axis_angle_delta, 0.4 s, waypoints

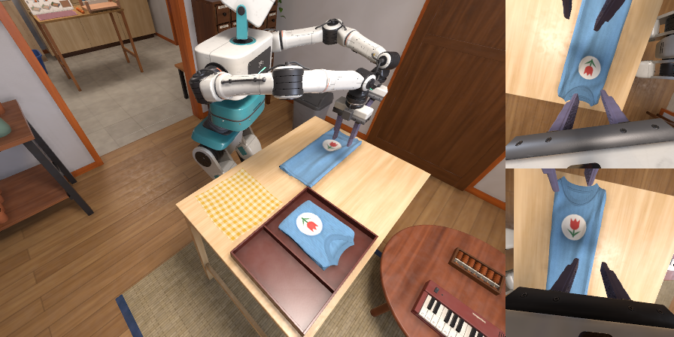R 532 -8 898, 1 3 -100, 95 -31 0, 54. L 531 164 911, -23 -4 -97, -97 -10 23, 54. Base. Camera 536 -851 1504, -31 62 -72, 89 45 1

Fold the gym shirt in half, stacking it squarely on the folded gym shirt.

right position: -0.2 -0.6 -4.0; rotation: -0.09 0.27 -0.96 15.3
left position: 0.3 1.9 0.4; rotation: -0.02 -0.08 1.00 16.7
base: 0.0 0.0 0.0
